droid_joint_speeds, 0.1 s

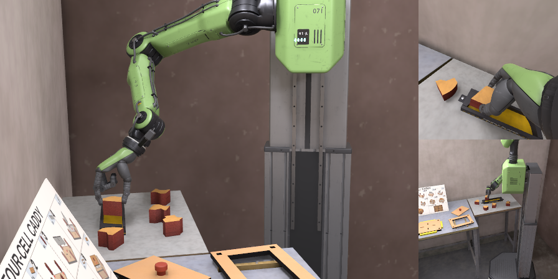R joints -50 68 110 -53 133, 289 -497 81, 25 9 -97, 34 -94 0, 27, tips 15 18 124, 15 76 126, 6 45 63, -10 43 56. Torso joints 820. Base. Camera 1561 -2 474, -97 -18 -17, -18 98 -1

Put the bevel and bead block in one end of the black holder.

[0.16, -0.26, -0.12, 0.06, -0.29, 0.88, 0.000, 0.000, 0.000, 0.000, 0.000, 0.000, 0.000, 0.000, 0.000, 0.000, 0.000, 0.000, 0.000, 0.000, 0.000, 0.00]
